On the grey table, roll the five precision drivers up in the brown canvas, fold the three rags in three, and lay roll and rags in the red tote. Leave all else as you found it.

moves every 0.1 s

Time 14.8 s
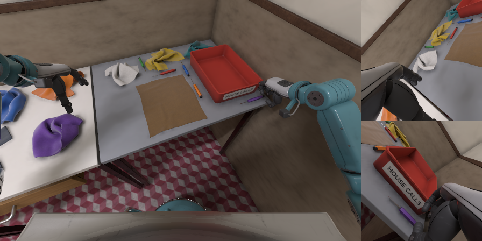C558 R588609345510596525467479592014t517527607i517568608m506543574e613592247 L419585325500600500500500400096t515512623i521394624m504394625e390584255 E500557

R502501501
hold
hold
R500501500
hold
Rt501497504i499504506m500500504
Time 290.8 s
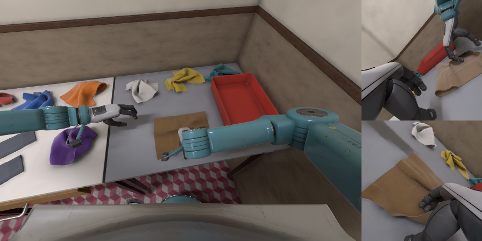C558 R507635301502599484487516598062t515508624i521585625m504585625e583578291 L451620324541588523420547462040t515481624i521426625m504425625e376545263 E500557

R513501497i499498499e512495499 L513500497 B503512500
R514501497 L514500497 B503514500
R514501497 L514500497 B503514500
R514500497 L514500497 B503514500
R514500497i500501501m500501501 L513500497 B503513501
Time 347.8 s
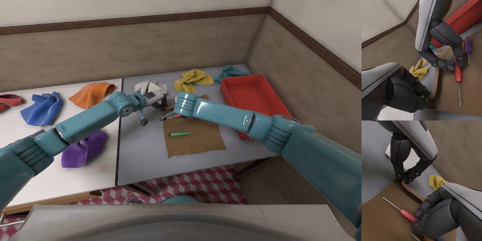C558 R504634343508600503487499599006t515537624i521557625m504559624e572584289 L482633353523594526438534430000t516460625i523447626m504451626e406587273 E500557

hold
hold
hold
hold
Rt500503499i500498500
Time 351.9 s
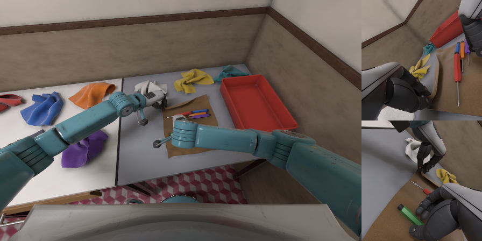C558 R501635317503600501491500600024t515528625i521567625m504566625e575591282 L482633353523594526438534430000t516460625i523447626m504451626e406587273 E500557

R500505499
R500502500
hold
Rt500503500i500498500m500497500
Rt500504499m500499499
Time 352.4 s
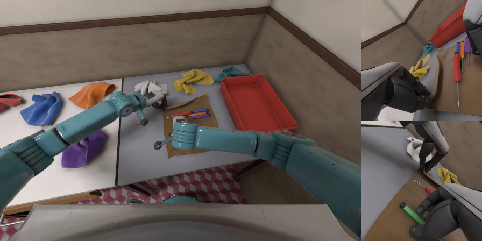C558 R501637317503600501490500600021t515529625i521565625m504565625e575591282 L482633353523594526438534430000t516460625i523447626m504451626e406587273 E500557

Rt501508498i500496499m500497499
Rt501509498i500494499m500497499
Rt501505499i500497499m500498500
Rt499495502i500502501m500500501
Rt500497501i500501501
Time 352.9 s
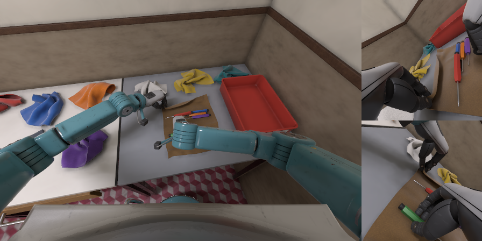C558 R501636317503600501490500600015t515533624i521563625m504563625e575591282 L482633353523594526438534430000t516460625i523447626m504451626e406587273 E500557

Rt500501500i500498500m500499500
Rt501507498i500494498m500497499
Rt500508498i500494498
Rt499498500i500501500m500496500
Rt500501500i500500501m501500500
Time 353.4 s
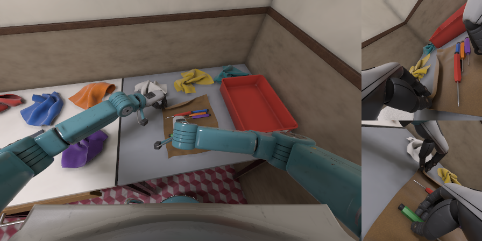C558 R501637317503600501490500600012t515534624i521560625m504561625e575591282 L482633353523594526438534430000t516460625i523447626m504451626e406587273 E500557

Rt500504499i500498500m500499500
Ri500497499m500500499
Rt500505499i500496499m500498499
hold
hold
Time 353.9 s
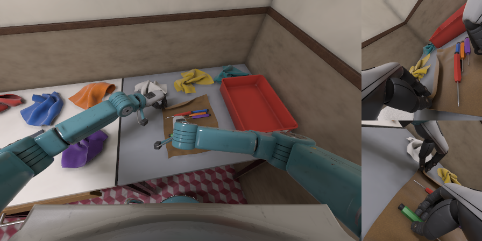C558 R501636317503600501490500600011t515535624i521560625m504561625e575591282 L482633353523594526438534430000t516460625i523447626m504451626e406587273 E500557

hold
hold
Rt501505499
hold
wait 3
R500495500501499500500
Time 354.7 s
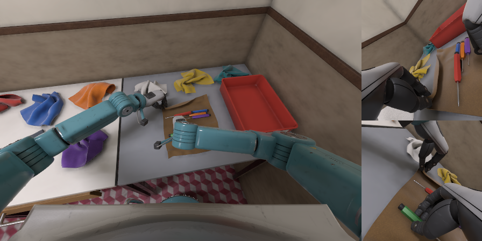C558 R501636317503600501490500600011t515535624i521560625m504561625e575591282 L482633353523594526438534430000t516460625i523447626m504451626e406587273 E500557

R500490500502499500500
R499487502504499500500
R499488503506499501500
R499491507508498501500
R498494511511498501500
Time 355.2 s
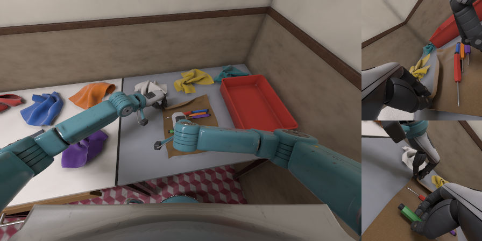C558 R501630320502599512488489599010t516535624i521560625m504561625e576590283 L482633353523594526438534430000t516460625i523447626m504451626e406587273 E500557

R498497516512498501500e503497503
R497499518512498502500e502497503
R497499517511499502500
R498499514509499501500
R499500508506499501500
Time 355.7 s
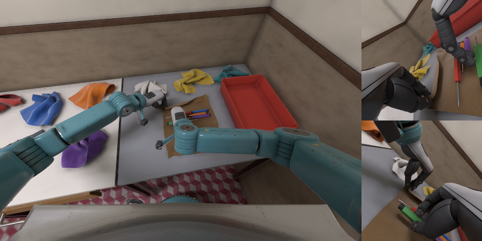C558 R499630328499596529486471595010t516535624i521560625m504561625e577589284 L482633353523594526438534430000t516460625i523447626m504451626e406587273 E500557

hold
hold
hold
hold
hold
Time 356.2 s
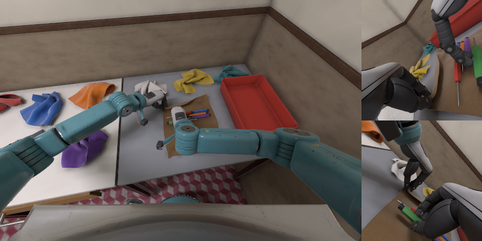C558 R499630329499595531486469594010t516535624i521560625m504561625e577590283 L482633353523594526438534430000t516460625i523447626m504451626e406587273 E500557

hold
hold
R498500503501500500500
R497500506503500500500
R496501508505500500500
R496502509505500500500
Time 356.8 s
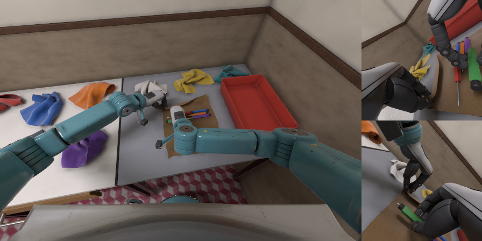C558 R498630331499594535486465593010t516535624i521560625m504561625e576590283 L482633353523594526438534430000t516460625i523447626m504451626e406587273 E500557

R496503510505500500500
R497504510505500500500
R497506508504500500500
R498507506
R499507505501500500500t500506498i500496498m500499500
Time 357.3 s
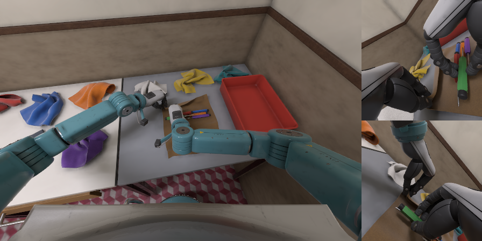C558 R496632336499591542486459590010t516535624i521560625m504561625e573591283 L482633353523594526438534430000t516460625i523447626m504451626e406587273 E500557

R499507504501500500500
hold
Rt500503499i500498500m500498500
Rt500502499i500499500
Rt499495502i500503502
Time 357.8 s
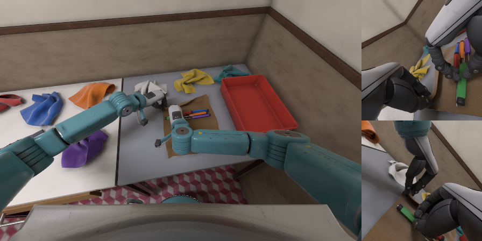C558 R496634337499591542486458590002t516540622i521556624m504559625e573591283 L482633353523594526438534430000t516460625i523447626m504451626e406587273 E500557

Rt499498502i500499501m500496500
hold
Rt500503501i500496500m500496500
Rt500504500i500496500m500496500
Rt500505500i500496500m500496500
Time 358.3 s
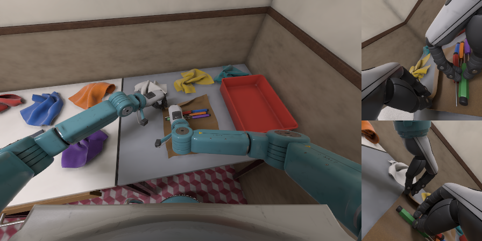C558 R496634337499591542486458590000t515540624i521555625m504554625e573591283 L482633353523594526438534430000t516460625i523447626m504451626e406587273 E500557

Rt500503500m500498500
Rt500502500i500499500m500501500
Rt500500499i500501499m500502500
R501499499t500498500i500501500m500502500
R501497499t500492500i500506500m500506500
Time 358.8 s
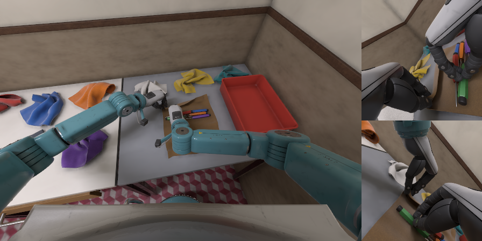C558 R496634337499591542486458590000t515542624i521553625m504554625e573591283 L482633353523594526438534430000t516460625i523447626m504451626e406587273 E500557

R500495499t500496500i500502500m500503500e501496503
R500492499t500492500i500507500m500507500
R500490499t500498500i500502500m500502500
R503490501500499501500t500494500i500506500m500506500 L500499499500498500500
R507489503500498501500t500498500i500502500m500502500 L500498499500497500500
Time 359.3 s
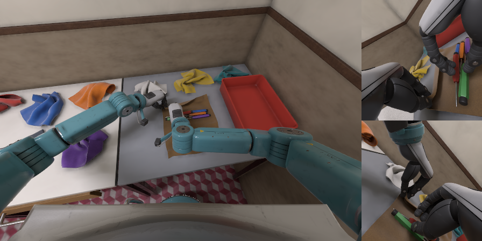C558 R497630337498590543485458589012t515534624i521560625m504560625e574589284 L482633353523594526438534429000t516460625i523447626m504451626e406587273 E500557

R510487505500497501500t500494500i500506500m500506500 L501497499500496500500
R512486507500495501500t501498500i500502500m500502500 L501497498501494499500
R516488509500495501500t501494500i500506500m500506500 L500497498501493499500
R519491511500495501500t500498500i500502500m500502500 L500496498501492499500
R519495512500495502500t500494500i500506500m500505500e525486501 L501495498502492500500
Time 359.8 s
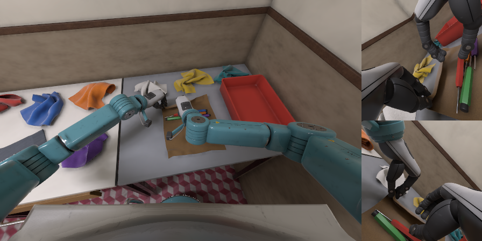C558 R504624341493590542479457588025t515527624i522566625m504567625e585585285 L482631352521593529447536423000t516460625i523447626m504451626e408592268 E500557

R520496513500495502500t500498500i500502500m500502500 L500495498502492500500
R521497514500495502500t500495500i500505500m500505500 L500495498501492499500
R521497516500495502500t500498500i500502500m500502500 L500496497501492499500
R522498517501495502500t500495500i500505500m500504500 L500496497502492500500e507509492
R523498517501496502500t500497500i500502500m500502500 L501496498502492500500
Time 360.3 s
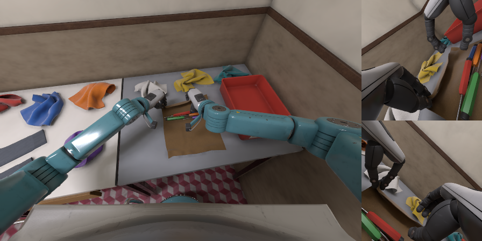C558 R515622349486590542472456585034t515523624i522571625m504571625e597578284 L482629351517592535459539417000t516461625i523447626m504451626e412598263 E500557

R522499516501496502500t500495500i500504500m500504500 L500496498501492499500
R520499515502496502500t500498500i500502500m500502500 L500496498501493499500
R516500513501497502500t500497500i500503500m500503500 L500497499501495500500
R512500510501498502500 L500498499501496500500
R507500506
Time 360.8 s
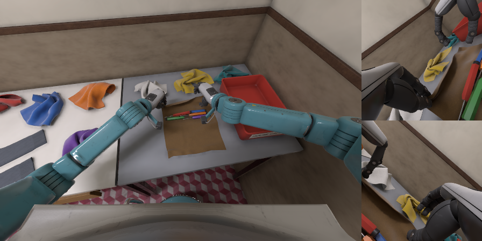C558 R523622356481588542469454583042t515519624i522575625m504575625e604575282 L482627351514591538468541414000t516461625i523447626m504451626e416601260 E500557

hold
hold
hold
hold
hold
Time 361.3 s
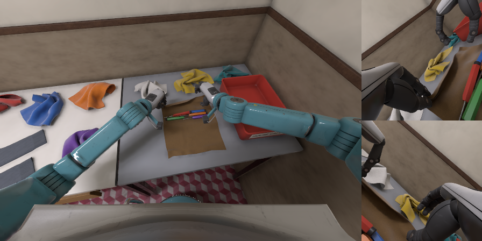C558 R524622357480588543469453582044t515518624i522576625m504576625e605575281 L482627351514591539469541414000t516461625i523447626m504451626e416602260 E500557

hold
hold
hold
hold
hold
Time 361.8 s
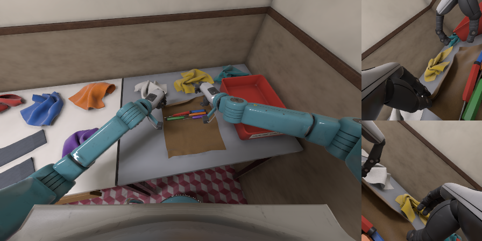C558 R524622357480588543469453583044t515518624i522576625m504576625e605575281 L482627351514591539469541414000t516461625i523447626m504451626e416602260 E500557

hold
hold
hold
R499501506497501498500
R498501512493501496500e491486516
